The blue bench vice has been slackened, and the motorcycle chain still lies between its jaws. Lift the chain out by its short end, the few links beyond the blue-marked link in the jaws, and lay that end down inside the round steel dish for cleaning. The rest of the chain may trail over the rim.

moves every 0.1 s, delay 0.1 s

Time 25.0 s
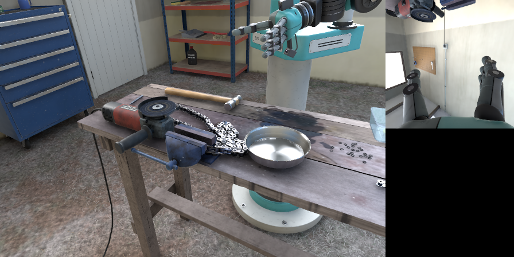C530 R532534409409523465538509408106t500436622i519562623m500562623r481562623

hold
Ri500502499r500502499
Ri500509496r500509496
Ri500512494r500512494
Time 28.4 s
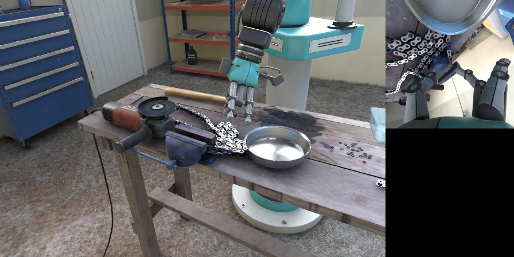C530 R517570386465591476511479403025t500478621i519583611m500518623r481583611

R500500499
R498505498
R496513497501499500500
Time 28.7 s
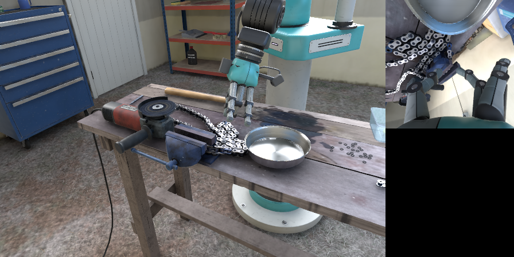C530 R517570386465590476511479403025t500479621i519583611m500518623r481583611

R494521495501498500500
R493527493501497500500
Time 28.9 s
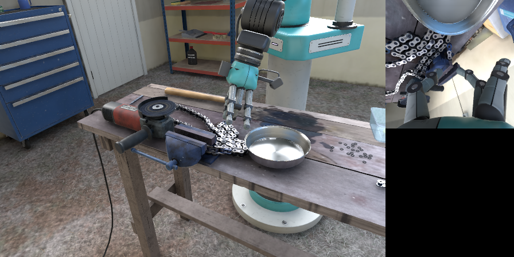C530 R516573385465591477511479403024t500479621i519583611m500518623r481583611

R492528492501497501500
R492527493500497501500
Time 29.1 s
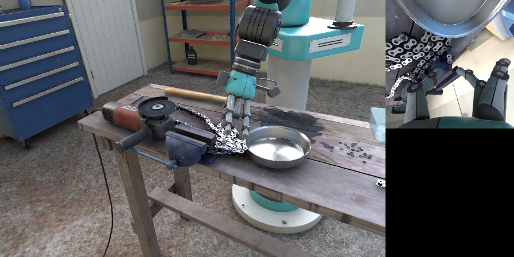C530 R515578384465591477513480403024t500479621i519583611m500519623r481583611

R493522494
R494517496500499500500
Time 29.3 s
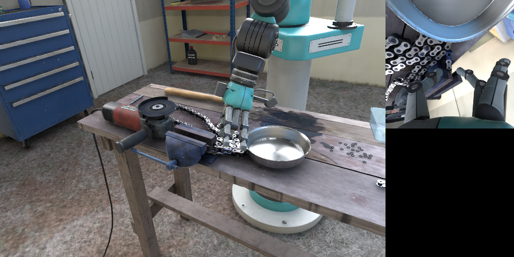C530 R513584382465591476515481403024t500479621i519583611m500519623r481583611

R495512496
R496510498
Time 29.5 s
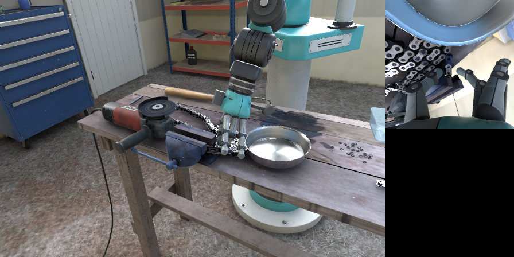C530 R512588381465591476516481403024t500479621i519583611m500519623r481583611

R498506498
hold
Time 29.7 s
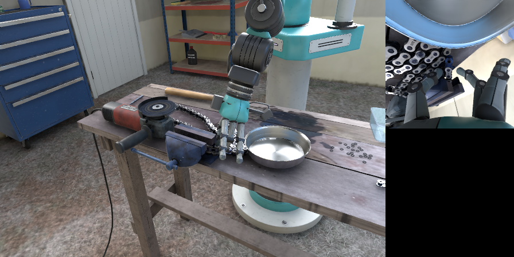C530 R511590381465591476516481403024t500479621i519583611m500519623r481583611

R500501500
hold
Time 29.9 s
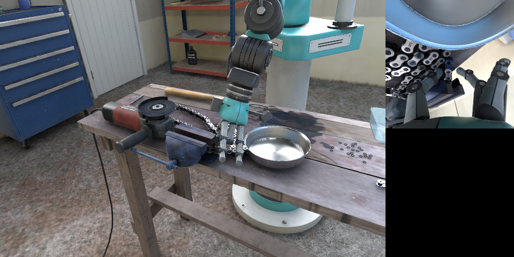C530 R511590380465591476516481403024t500479621i519583611m500519623r481583611

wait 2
Rt500502500m500497500
R499500499t500504500m500496500
Rm500496500
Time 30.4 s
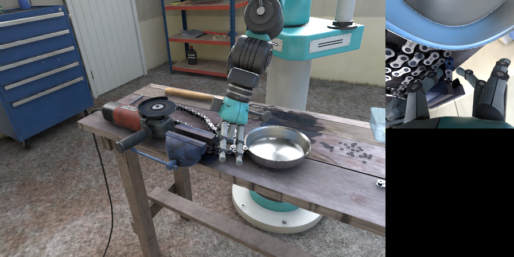C530 R511591380465591476516481403023t500480621i519583611m500518623r481583611

R499501499500501500500t500504500m500496500
R499499498497505498500t500504500m500496500
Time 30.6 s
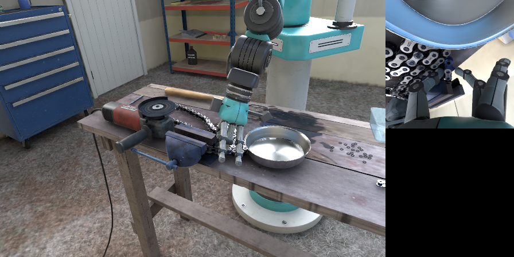C530 R510591380465591476516481403018t500482621i519583611m500515623r481583611

R499498495494510496500t500504500m500496500
R497497493493514495500t500504500m500496500
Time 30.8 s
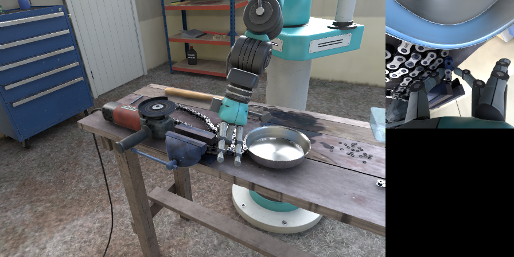C530 R510590380466591475511478403014t500484621i519583611m500513623r481583611

R497497492492516494500t500504500m500496500
R497496492491517494500t500499500m500496500
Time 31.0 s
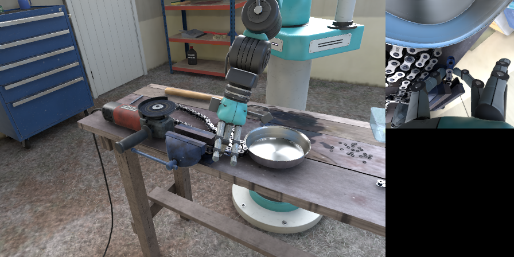C530 R510590378467591475500473404011t500486621i519583611m500511623r481583611

R497496492492516494500t500506498i500502498m500490496r500502498
R497497492492516493500t500514494i500499500m500479489r500499500
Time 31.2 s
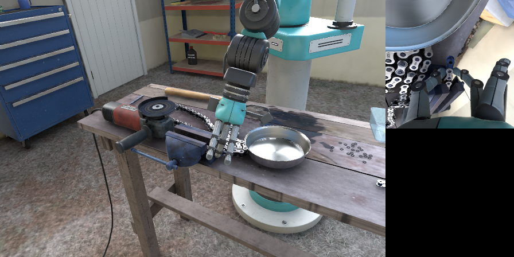C530 R509589376467591473487467406010t500485622i519583611m500510624r481583611

R497498493492516493500t500521489i500497502m500471481r500497502
R498498493492516493500t500521489i500496503r500496503
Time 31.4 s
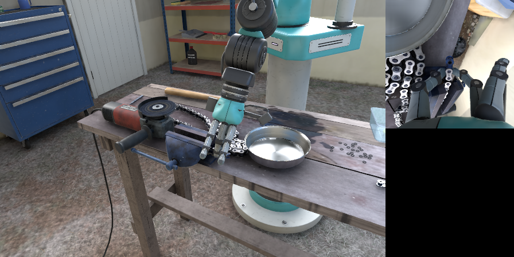C530 R509589375469591472474463411007t500487621i519581613m500509623r481581613

R498497492492516493500t500521489i500497502m500470481r500497502
R498494494493515493500t500521489i500498501m500470480r500498501
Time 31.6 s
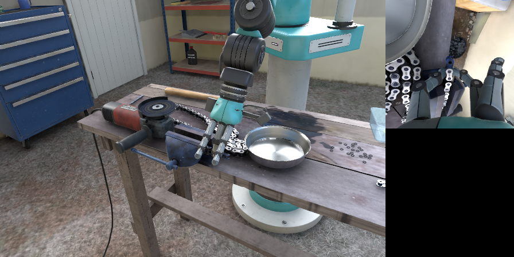C530 R508588373470591470462460416006t500488621i519577616m500509622r481577616

R500490496494512494500m500469480
R500483500496507497500t500522489i500501499m500469479r500501499
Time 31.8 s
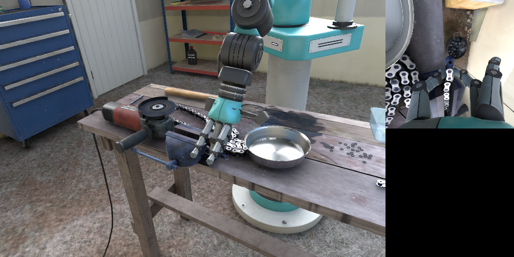C530 R508587372472591469451459423006t500488621i519573619m500509622r481573619

R500477505498501499500
R497471509499497499500i500503498m500468478r500503498
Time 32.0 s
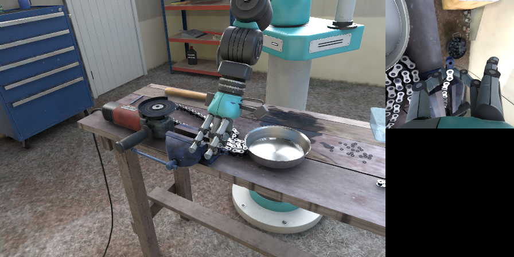C530 R508583372472591468448458426006t500488621i519572620m500509623r481572620

R494467512500496499500t500521489
R491466514500496500500
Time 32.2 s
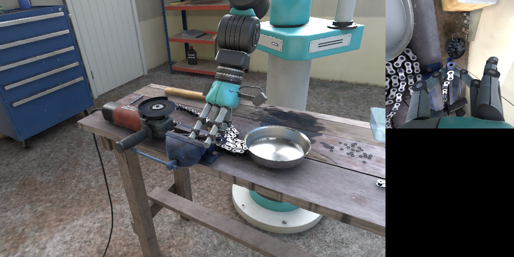C530 R507577374474591467449458425006t500489621i519571620m500510623r481571620

R489466515500496501500t500520489m500466475
R488468518501497501500
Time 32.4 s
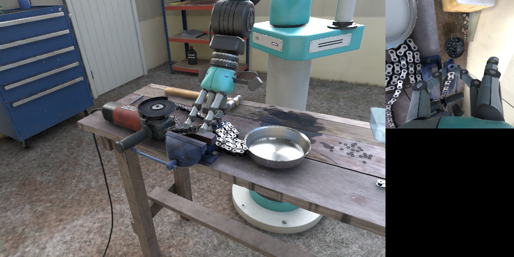C530 R505570377475591466452458423006t500489620i519572619m500510623r481572619

R489472520
R491477518
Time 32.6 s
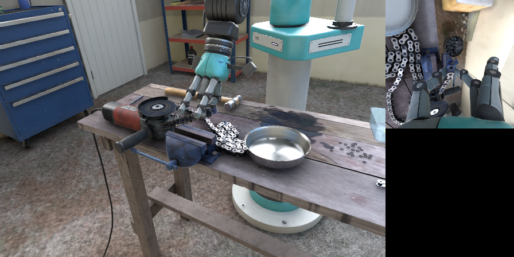C530 R503563381475591466453458422006t500489621i519572619m500509623r481572619

R494483514m500467477
R498491508
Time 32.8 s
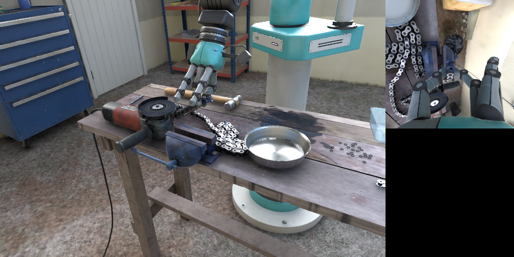C530 R501559384475591466453458422006t500488621i519572619m500509623r481572619

hold
hold
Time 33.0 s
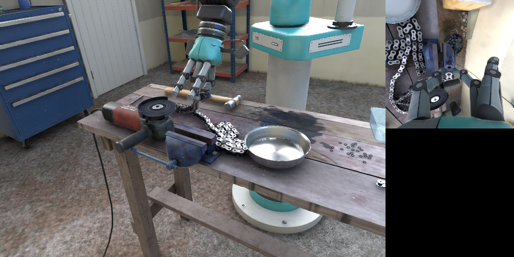C530 R501558385475591466453458422006t500488621i519572619m500508622r481572619

Rt500522488m500469479
hold
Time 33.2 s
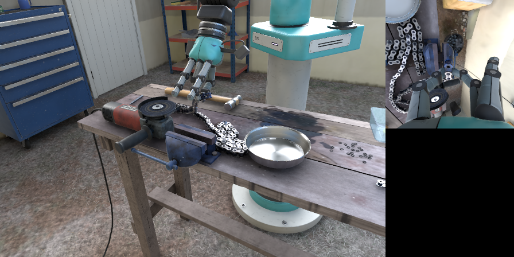C530 R501558385475591466453458422006t500487621i519572619m500508622r481572619

hold
hold
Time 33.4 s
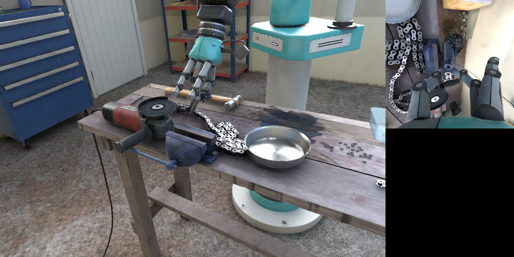C530 R501558385475591466453458422006t500487621i519572619m500508622r481572619

hold
hold
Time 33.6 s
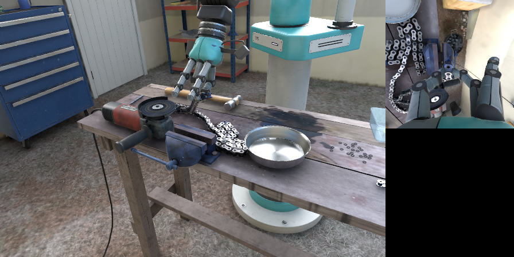C530 R501558385475591466453458422006t500487621i519572619m500508622r481572619

R506500502501498500500
R515501503501497500500
